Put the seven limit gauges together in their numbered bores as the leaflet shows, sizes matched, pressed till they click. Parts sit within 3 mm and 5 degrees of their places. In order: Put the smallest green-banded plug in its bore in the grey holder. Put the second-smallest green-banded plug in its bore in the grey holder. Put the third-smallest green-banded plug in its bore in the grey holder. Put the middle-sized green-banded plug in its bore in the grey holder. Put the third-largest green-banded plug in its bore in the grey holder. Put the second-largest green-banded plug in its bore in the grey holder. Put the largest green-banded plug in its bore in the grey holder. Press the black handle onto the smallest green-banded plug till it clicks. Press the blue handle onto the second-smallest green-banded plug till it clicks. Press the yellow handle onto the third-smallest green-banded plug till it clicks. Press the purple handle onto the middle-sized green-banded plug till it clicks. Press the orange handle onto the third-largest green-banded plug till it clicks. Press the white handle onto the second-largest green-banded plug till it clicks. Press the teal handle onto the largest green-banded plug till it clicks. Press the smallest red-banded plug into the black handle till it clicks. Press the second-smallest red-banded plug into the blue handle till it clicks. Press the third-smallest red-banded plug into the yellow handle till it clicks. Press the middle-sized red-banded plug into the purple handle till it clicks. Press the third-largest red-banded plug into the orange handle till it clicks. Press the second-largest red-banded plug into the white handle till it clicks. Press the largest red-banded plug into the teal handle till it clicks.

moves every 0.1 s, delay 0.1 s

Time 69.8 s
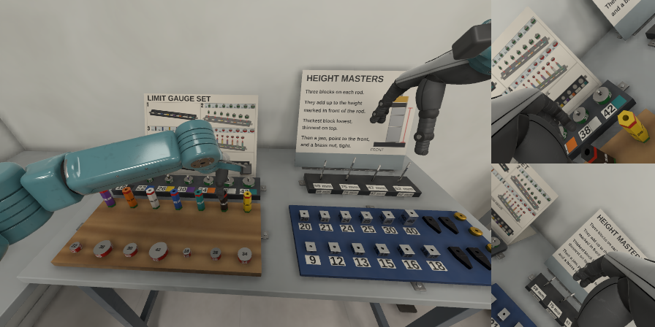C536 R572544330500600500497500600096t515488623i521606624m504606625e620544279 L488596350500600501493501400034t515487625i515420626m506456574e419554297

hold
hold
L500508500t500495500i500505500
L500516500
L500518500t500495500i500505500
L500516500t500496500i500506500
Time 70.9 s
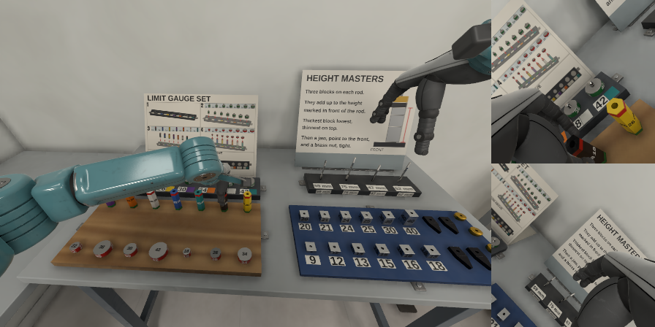C536 R572544330500600500497500600096t515488623i521606624m504606625e619544279 L488604350500600500494500400019t516478625i515432626m506456574e419559296

Lt499495500i500507500
Lt499495500i500507500
Lt500495500i501507500
Lt500495500i501506500
Lt500495499i501507498
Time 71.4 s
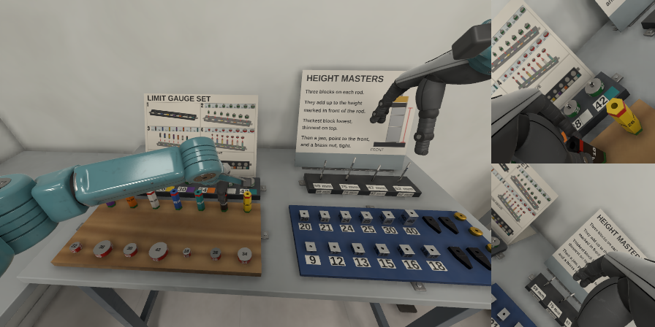C536 R572544330500600500497500600096t515488623i521606624m504606625e619544279 L488604350500600500494500400009t515472625i516440627m506456574e419559296

Lt501490497i502511496m500500497
Lt501486496i502515494
Lt501486496m500500497
Lt501484496i502515495m500500497
Lm500500497
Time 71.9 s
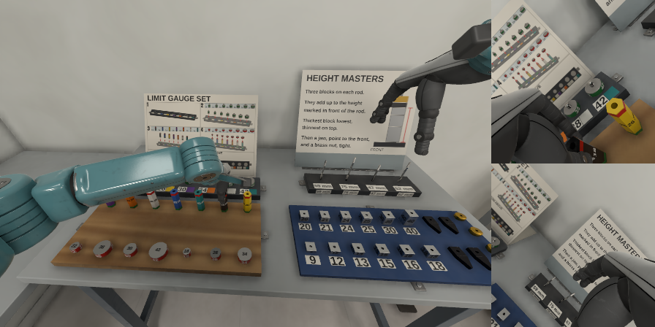C536 R572544330500600500497500600096t515488623i521606624m504606625e619544279 L488604350500600500493500400008t515472625i516442626m506456571e419559296

Lm500500497
hold
L500499500t502485496m500500497
L500493500e499493501
L499484500
L494475502500497500500m500500497
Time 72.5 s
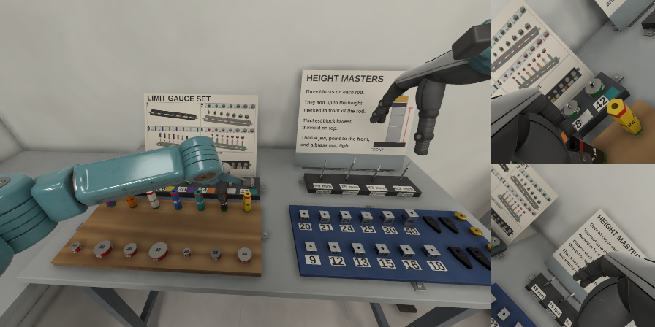C536 R572544330500600500497500600096t515488623i521606624m504606625e620544278 L488603350500600500494500400008t515471625i516442626m506456567e419558296

L487468505500494500500
L478463509500492500500
L470462512500492500500m500499498
L460473515500492500500e482484493
L453488518499492500500e478491490
